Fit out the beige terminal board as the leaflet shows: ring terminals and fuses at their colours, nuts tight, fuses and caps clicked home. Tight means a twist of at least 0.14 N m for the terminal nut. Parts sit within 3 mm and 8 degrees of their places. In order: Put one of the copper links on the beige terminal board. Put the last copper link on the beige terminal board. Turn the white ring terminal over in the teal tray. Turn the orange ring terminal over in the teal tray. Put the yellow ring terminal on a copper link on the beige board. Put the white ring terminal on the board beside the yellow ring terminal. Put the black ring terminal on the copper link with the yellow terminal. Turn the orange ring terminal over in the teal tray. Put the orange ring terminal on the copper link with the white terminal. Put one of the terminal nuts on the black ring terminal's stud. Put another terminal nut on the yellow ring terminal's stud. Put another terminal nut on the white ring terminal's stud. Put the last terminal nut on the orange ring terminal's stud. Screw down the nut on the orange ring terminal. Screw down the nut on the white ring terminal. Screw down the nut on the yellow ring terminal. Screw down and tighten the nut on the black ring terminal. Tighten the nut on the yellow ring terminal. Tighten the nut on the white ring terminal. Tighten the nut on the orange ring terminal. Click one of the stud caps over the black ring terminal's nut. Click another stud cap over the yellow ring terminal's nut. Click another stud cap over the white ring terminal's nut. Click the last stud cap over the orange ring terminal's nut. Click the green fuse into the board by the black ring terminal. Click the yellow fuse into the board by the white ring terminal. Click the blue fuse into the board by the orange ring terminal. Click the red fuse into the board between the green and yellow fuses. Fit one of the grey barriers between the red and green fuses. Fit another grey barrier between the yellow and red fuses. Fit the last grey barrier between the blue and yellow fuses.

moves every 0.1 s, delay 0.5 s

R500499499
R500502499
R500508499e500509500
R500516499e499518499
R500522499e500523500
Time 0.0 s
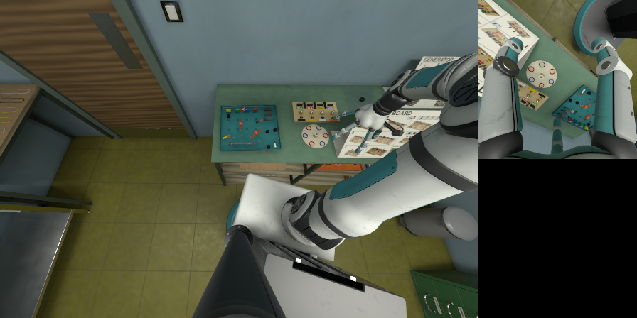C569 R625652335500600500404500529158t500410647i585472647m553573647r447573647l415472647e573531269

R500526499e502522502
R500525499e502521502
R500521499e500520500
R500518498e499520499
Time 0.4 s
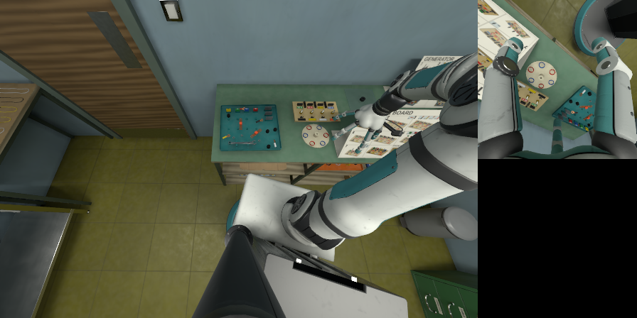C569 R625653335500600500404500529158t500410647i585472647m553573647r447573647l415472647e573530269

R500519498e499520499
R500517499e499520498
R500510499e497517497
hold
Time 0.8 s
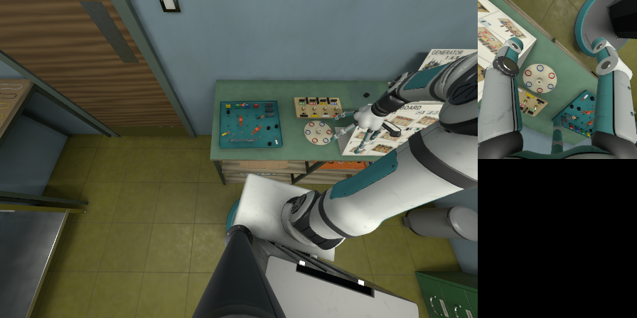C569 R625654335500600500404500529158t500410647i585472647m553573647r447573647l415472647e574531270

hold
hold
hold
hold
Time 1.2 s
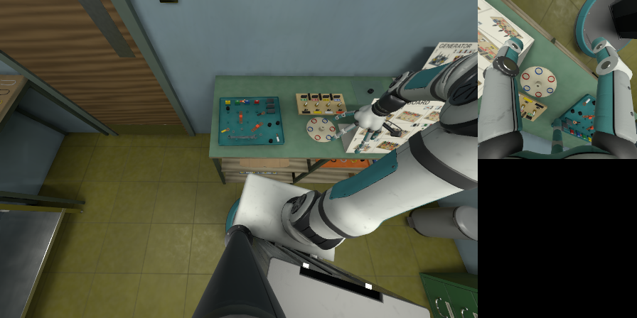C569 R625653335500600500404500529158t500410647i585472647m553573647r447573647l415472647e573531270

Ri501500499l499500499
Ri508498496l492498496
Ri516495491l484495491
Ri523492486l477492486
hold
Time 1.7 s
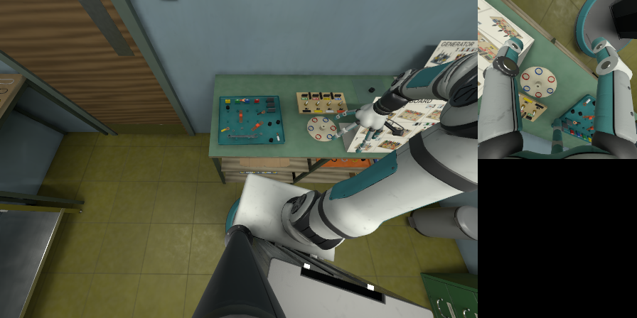C569 R625652335500600500404500529158t500410647i585472647m553573647r447573647l415472647e573531269

Ri513496490l487496490
hold
hold
hold
R486505506500501500500t500503500m498498500r502498500
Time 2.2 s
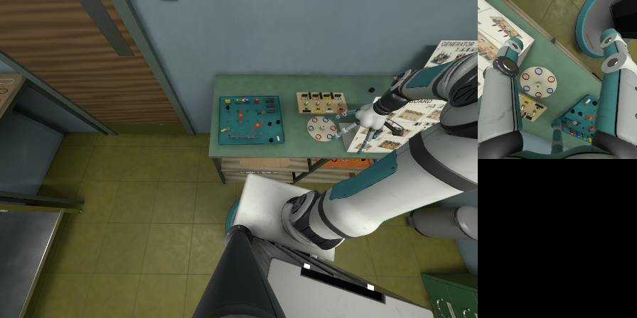C569 R625652335500600500404500529158t500410647i600468639m553573647r447573647l400468639e573531269

R471510513500502500500t500507500m496495500r504495500
R457515520500503500500t500509500m495492500r505492500
R450517524501504500500t500510500m494492500r506492500
R446519525501504500500t500509500m494492500r506492500
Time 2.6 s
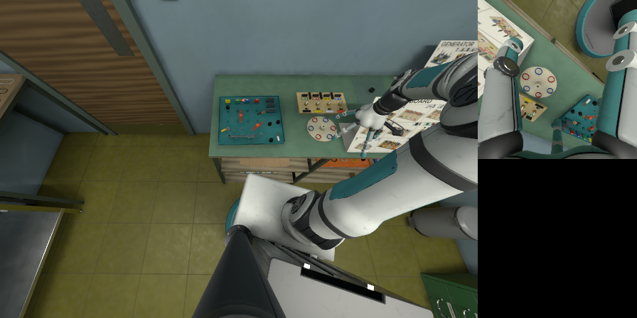C569 R625652335500600500404500529158t500410647i613464629m553573647r447573647l387464629e573531269

R445519525500504500500t500507500m494492500r506492500
R445518526500504501500t500505500m494491500r506491500
R445518526501504501500t500505500m494491500r506491500
R445519526501505501500t500506500m494491500r506491500
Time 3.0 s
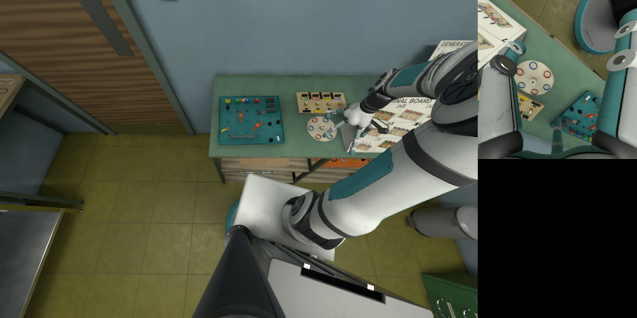C569 R614656340500600499405500531151t500417647i613464629m549567647r451567647l387463629e571532272

R445519526501505501500t500507500m493491500r507491500
R446519526501504501500t500508500m493491500r507491500
R446519526501504501500t500508500m493491500r507491500
R446518526501504501500t500508500m493491500r507491500
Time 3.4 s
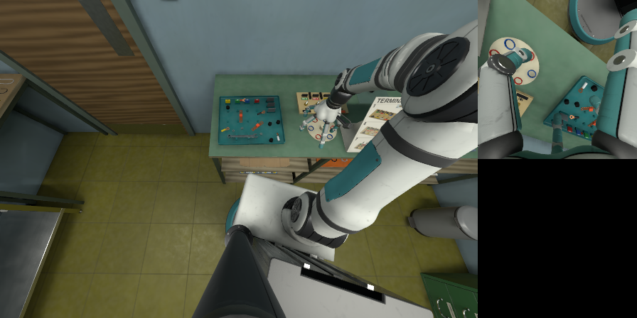C569 R591664351501600499407501537127t500427647i613464629m541557647r459557647l387464629e566534280

R446518526501504501500t500508500m493491500r507491500
R447518525501504501500t500508500m493490500r507490500
R450517524501504501500t500509500m493490500r507490500
R461513519501503501500t500510500m493490500r507490500
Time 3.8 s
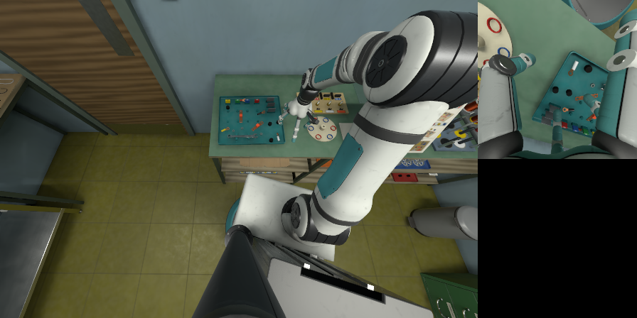C569 R567673363501600499410501543104t500435647i613464629m534546647r466546647l387464629e559539291

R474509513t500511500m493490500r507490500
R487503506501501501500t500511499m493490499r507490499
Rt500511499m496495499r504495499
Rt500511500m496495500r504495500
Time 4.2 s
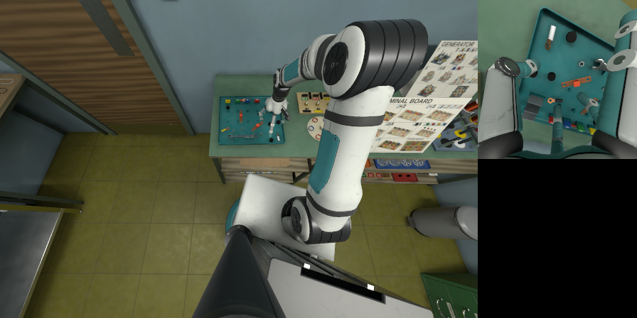C569 R544681374500600500413501549079t500445647i613464629m526536647r474536647l387464629e550547302

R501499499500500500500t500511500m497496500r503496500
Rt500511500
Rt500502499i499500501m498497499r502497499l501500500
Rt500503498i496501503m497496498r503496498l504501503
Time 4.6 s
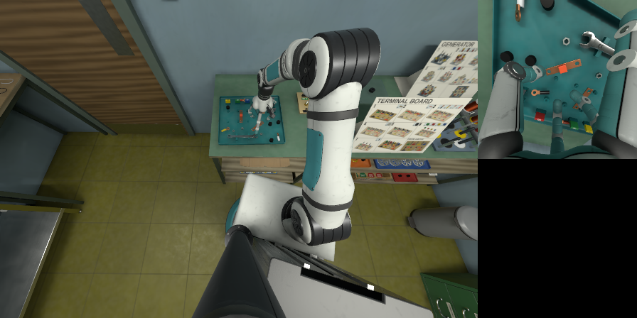C569 R531686380500600500414500551052t500458647i613464629m517524647r483524647l387464629e544553307

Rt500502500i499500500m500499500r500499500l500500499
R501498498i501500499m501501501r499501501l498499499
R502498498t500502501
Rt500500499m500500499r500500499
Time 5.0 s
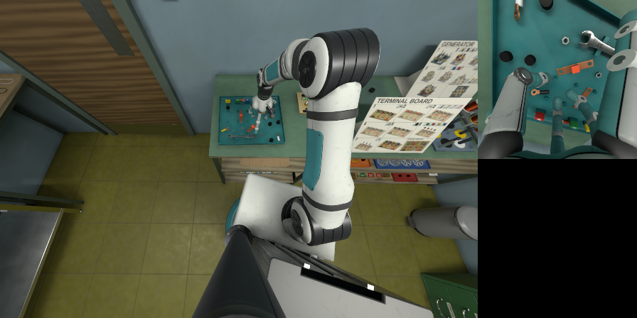C569 R531686381500600500414500552034t500472647i613464629m514519647r486519647l387464629e544553308

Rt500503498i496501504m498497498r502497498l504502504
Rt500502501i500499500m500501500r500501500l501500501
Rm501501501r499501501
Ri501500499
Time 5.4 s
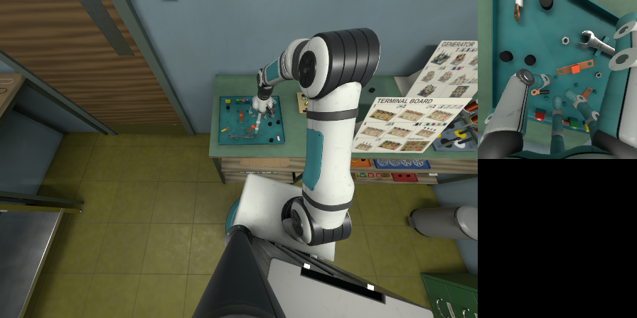C569 R531686380500600500414500552029t500475646i611464630m512517646r488517646l388464629e544552307

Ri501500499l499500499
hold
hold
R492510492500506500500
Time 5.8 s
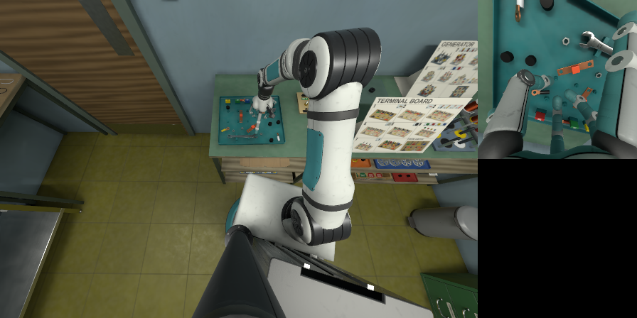C569 R531686380500600500414500552026t500477645i611464631m512517645r488516645l389464631e544552307

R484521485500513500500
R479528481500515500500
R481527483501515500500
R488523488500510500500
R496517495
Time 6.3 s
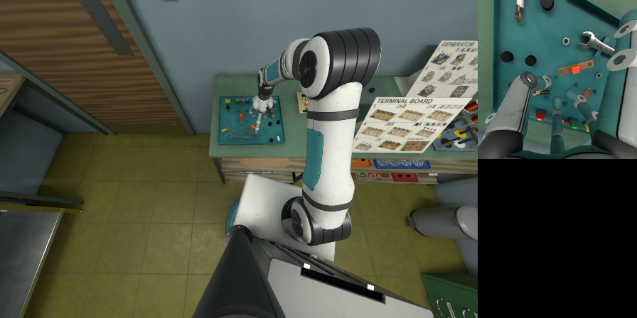C569 R531686380500600500415500553028t500478647i613463629m513518647r487518647l387463629e544552307

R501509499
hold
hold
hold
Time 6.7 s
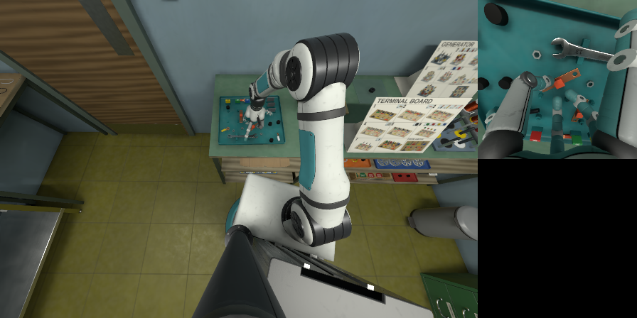C569 R523698373501600500428500570028t500478647i613463629m513518647r487518647l387463629e539556310

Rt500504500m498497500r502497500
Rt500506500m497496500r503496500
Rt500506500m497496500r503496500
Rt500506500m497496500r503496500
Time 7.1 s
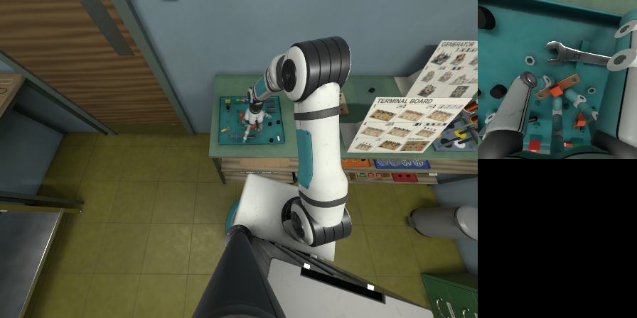C569 R522701373500600500429500570028t500478647i613463629m513518647r487518647l387463629e538559312

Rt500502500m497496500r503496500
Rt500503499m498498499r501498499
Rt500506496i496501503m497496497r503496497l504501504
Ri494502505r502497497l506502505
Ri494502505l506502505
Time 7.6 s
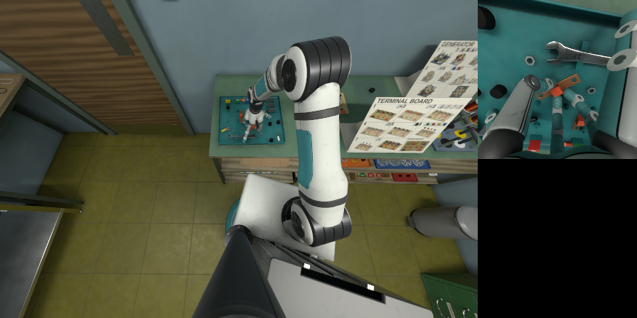C569 R523701373500600500429500570020t500483647i613463629m511515647r489515647l387463629e538558312

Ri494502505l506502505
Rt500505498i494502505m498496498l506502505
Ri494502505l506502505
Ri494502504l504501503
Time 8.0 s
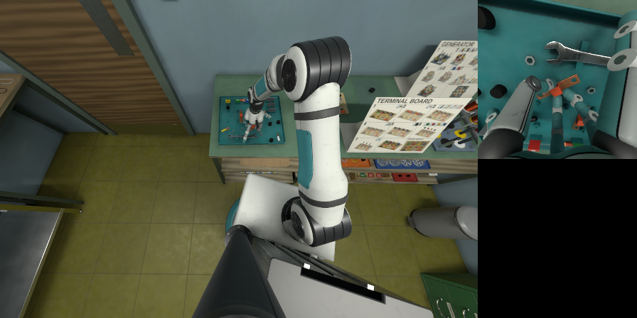C569 R522701373500600500429500570017t500484647i611464631m510514647r490514647l388464630e538558312

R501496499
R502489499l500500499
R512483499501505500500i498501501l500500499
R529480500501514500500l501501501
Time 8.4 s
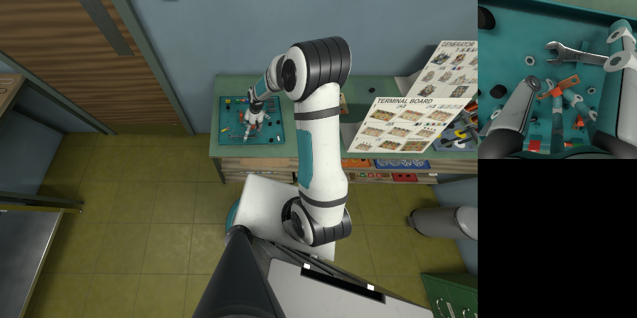C569 R523701373500600500429500570017t500484647i604466637m510514647r490514646l396466637e538559312

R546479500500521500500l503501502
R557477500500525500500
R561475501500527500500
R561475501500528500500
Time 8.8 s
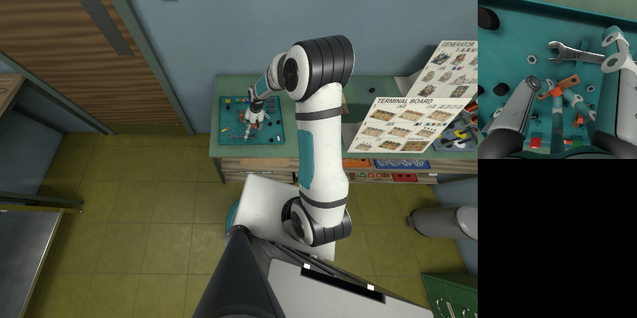C569 R523699373500600500429500571017t500484647i599468640m510514647r490514646l399467639e539557311

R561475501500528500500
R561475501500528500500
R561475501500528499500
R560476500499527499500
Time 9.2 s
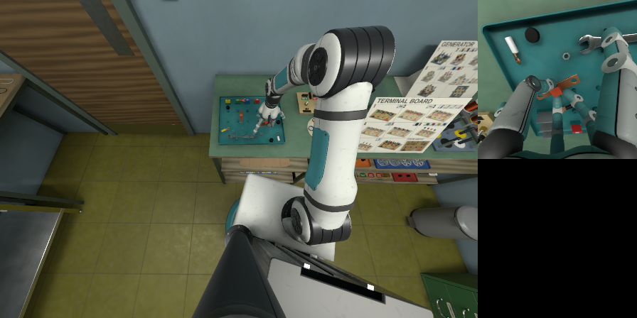C569 R543690373500600500456500590017t500484647i597468641m510514647r490514646l402468640e548551306

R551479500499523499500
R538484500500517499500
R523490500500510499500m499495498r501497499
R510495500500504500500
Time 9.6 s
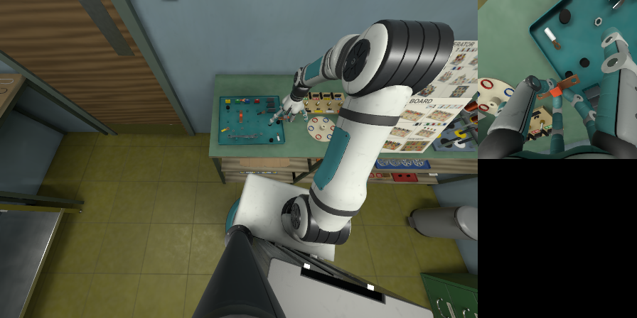C569 R570679374499600501497499600017t500484647i597468641m510514647r490514646l402468641e560546301

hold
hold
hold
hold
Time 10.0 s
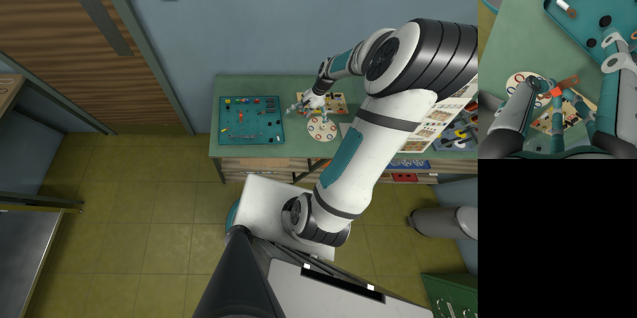C569 R589672375500600500527500596017t500484647i597468641m510514647r490514646l402468641e568545298

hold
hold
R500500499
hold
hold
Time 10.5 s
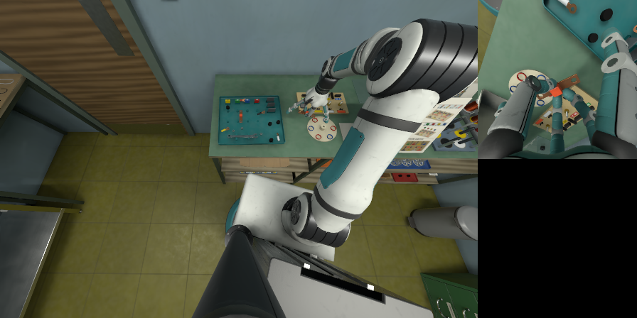C569 R590671375500600500529500596017t500484647i597468641m510514647r490514647l402468641e569545298

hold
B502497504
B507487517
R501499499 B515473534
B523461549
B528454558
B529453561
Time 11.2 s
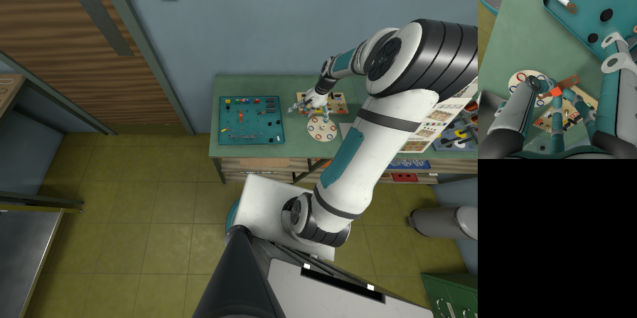C569 R590671375500600500529500596017t500484647i597468641m510514647r490514647l402468641e569545298

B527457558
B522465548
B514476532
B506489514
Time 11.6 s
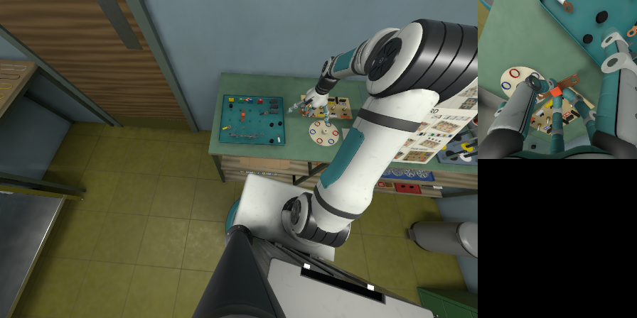C569 R591671375500600500529500596017t500484647i597468641m510514647r490514647l402468641e570545298

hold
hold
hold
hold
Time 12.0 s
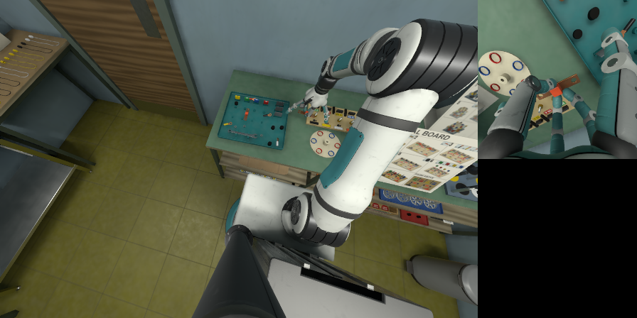C569 R589672375500600500528500596017t500484647i597468641m510514647r490514647l402468641e568545298

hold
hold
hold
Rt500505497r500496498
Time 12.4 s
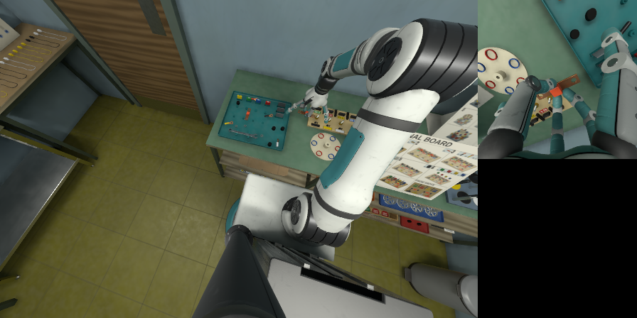C569 R590671375500600500528500596017t500484647i597468641m510514647r490514647l402468641e569545298

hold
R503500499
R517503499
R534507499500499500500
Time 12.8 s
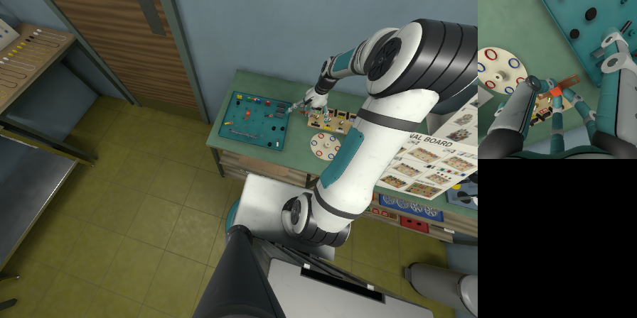C569 R590671375500600500529500596017t500484647i597468641m510514647r490514647l402468641e569545298

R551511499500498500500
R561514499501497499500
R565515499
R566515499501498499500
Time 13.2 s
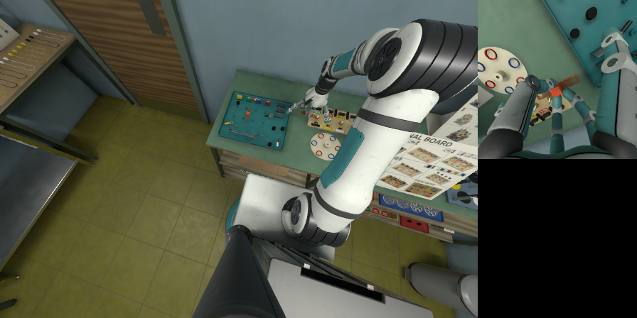C569 R591672375500600500528500596017t500484647i597468641m510514647r490513646l402468641e569545298

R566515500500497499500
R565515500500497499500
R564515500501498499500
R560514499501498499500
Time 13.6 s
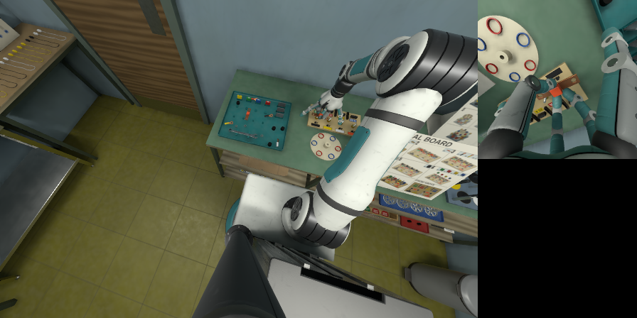C569 R613677375500600500525500597017t500484647i597468641m510514647r490513646l402468641e578550301

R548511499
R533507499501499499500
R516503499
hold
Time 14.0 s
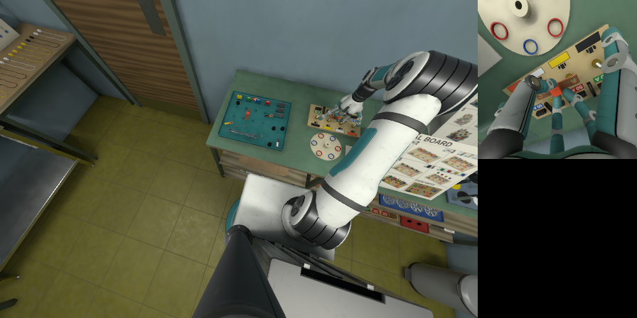C569 R645685375500600500522500598017t500484647i597468641m510514647r490513646l402468641e596565305

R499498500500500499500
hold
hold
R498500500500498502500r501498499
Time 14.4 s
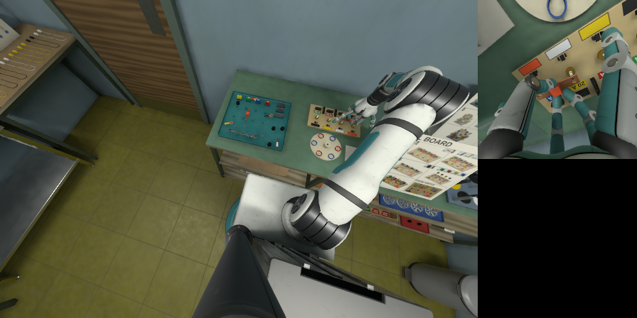C569 R660689375501600501520499598017t500484647i597468641m510514647r490513646l402468641e603573306

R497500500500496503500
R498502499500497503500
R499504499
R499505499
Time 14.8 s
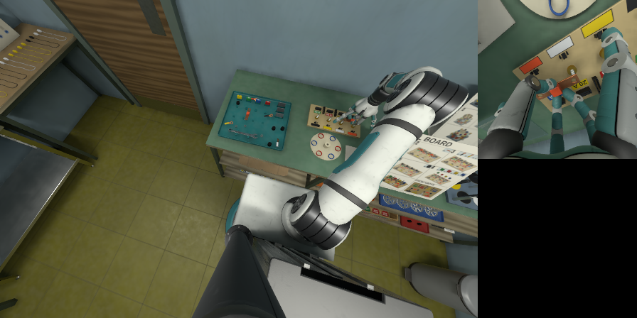C569 R660689375501600501520499598017t500484647i597468641m510514647r490513646l402468641e604574306

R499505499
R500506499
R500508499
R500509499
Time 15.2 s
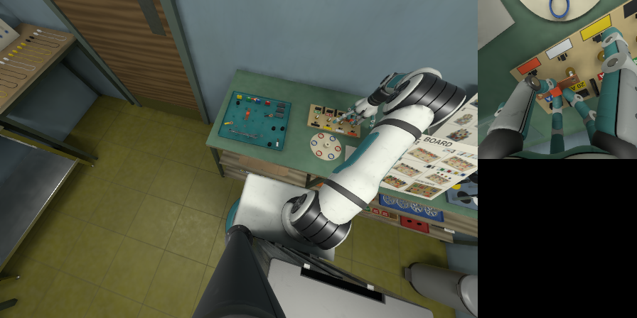C569 R659690375498600501516500599017t500484647i597468641m510514647r490514646l402468641e604575306

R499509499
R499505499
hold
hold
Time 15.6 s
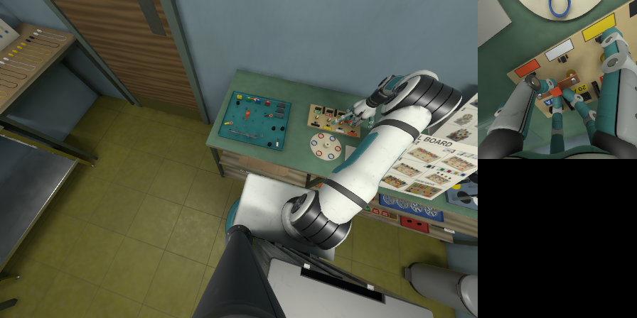C569 R659693375498600501516500599017t500484647i597468641m510514647r490514646l402468641e605577307

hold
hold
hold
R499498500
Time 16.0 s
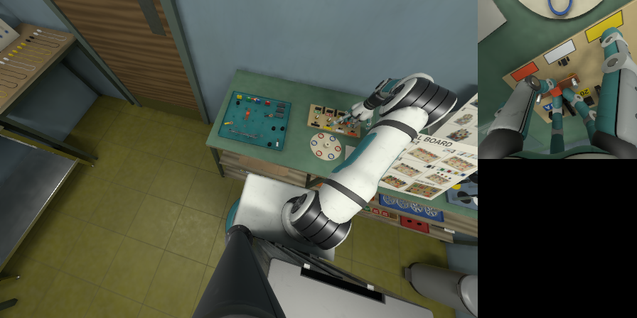C569 R659696375498600501516500599017t500484647i597468641m510514647r490514646l402468641e606579308

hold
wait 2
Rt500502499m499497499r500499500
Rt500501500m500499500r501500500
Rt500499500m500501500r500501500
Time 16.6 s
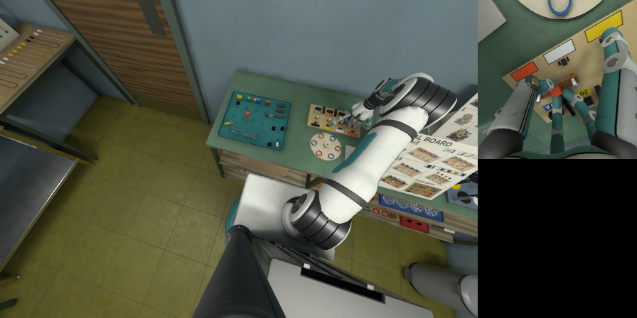C569 R659696375498600501516500599017t500484647i597468641m510514647r490514646l402468641e606579308

Rm501501500r499501500
Rt500499500
Rt500499500m501502500r499501500
R500499499t500496500m502503500r498503500
Ri504499498r499502500l496499498
Ri509497494l491497494
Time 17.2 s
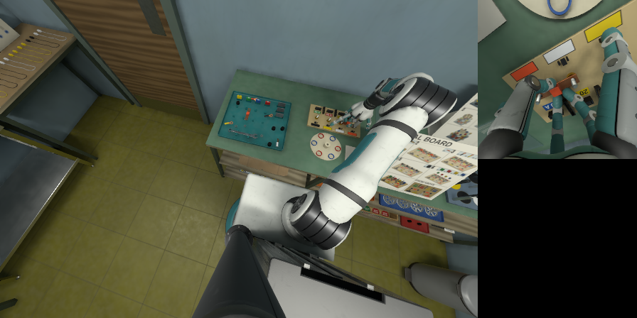C569 R659696375498600501516500599019t500483647i597468641m510514647r490515647l402468641e606579308

Ri511496492l489496492
Ri510497492l491497493
Ri507498494l493498494
hold
Ri503499498
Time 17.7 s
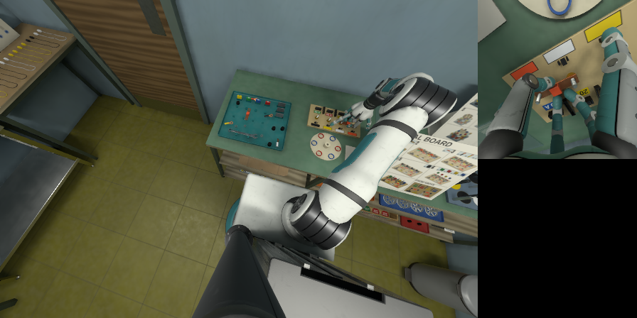C569 R659696375498600501516500599025t500480647i598468640m512517647r488517647l401468640e606579308

hold
R498493499t500499500r499501500l499500499
R494482500499501500500
R480476501499505500500
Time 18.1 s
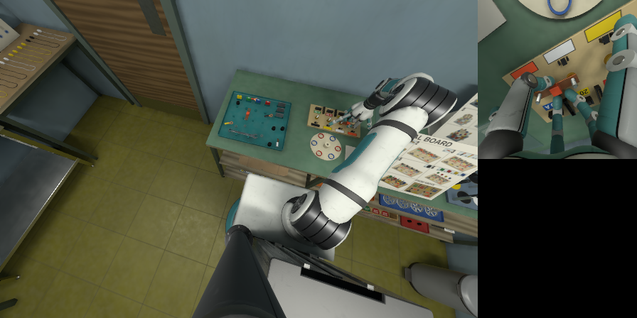C569 R659696375498600501516500599027t500479647i610464632m513518647r488517647l390464632e606579308

R460479503500512500500l498499498
R445482506500516499500
R438484507499518499500l498499498
R436487506499519500500
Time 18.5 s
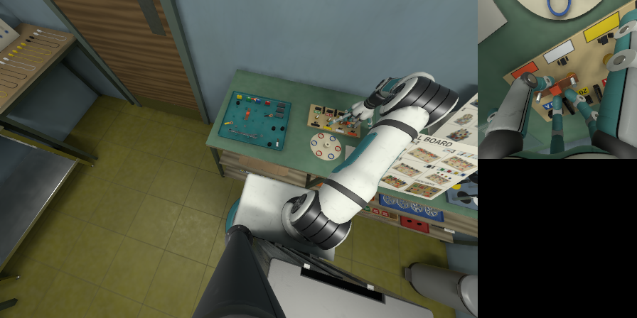C569 R659694375498600501516500599027t500478647i613464629m513518647r488517647l388464630e605578308

R436491506499519501500
R437495506500519500500
R437498506500519500500
R436499506500519501500
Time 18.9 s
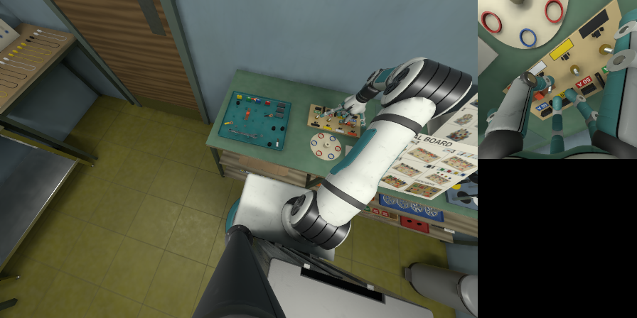C569 R641686378499600501534500594028t500478647i613464629m513518647r487518647l387463629e597567307

R436499507499519501500
R436499507499519500500
R436499506500519500500
R437499506500519500500
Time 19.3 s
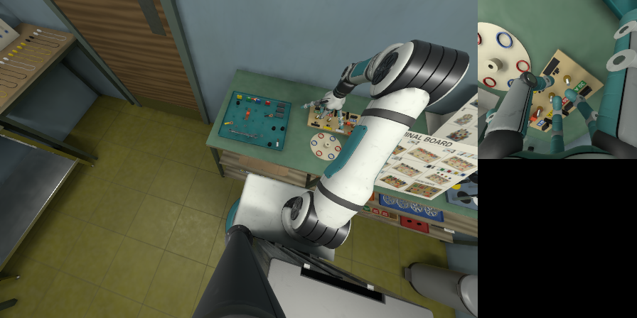C569 R613683381500600500560500580028t500478647i613464629m513518647r487518647l387463629e583558307

R437499506500519501500
R437499506500519501500
R437499506500519500500
R437501506500519500500
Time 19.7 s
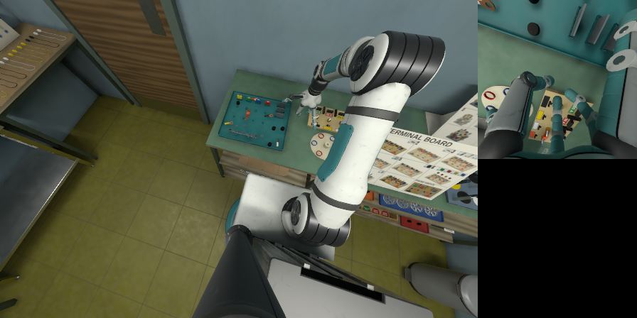C569 R586683384500600499580500560028t500478647i613464629m513518647r487518647l387463629e570554308

R437504506500519501500
R438506506501519501500
R440508506501519500500
R448508505500516500500
